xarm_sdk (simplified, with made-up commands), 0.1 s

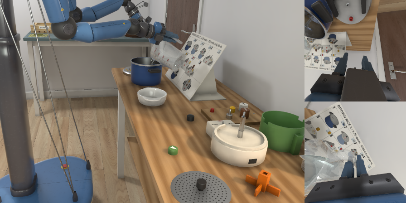R 660 -35 265, 97 10 -24, 26 -35 90, 13. L 596 319 241, 59 -18 -79, 30 95 0, 45. Base. Camera 226 -1372 488, 23 90 -37, 97 -22 5
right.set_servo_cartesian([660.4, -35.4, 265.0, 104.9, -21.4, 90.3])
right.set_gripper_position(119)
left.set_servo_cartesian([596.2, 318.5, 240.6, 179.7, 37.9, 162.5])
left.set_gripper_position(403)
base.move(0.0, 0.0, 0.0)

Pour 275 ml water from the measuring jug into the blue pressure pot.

right.set_servo_cartesian([655.8, -30.4, 271.6, 103.1, -19.7, 91.0])
right.set_gripper_position(0)
left.set_servo_cartesian([595.6, 318.4, 241.0, 179.6, 38.0, 162.5])
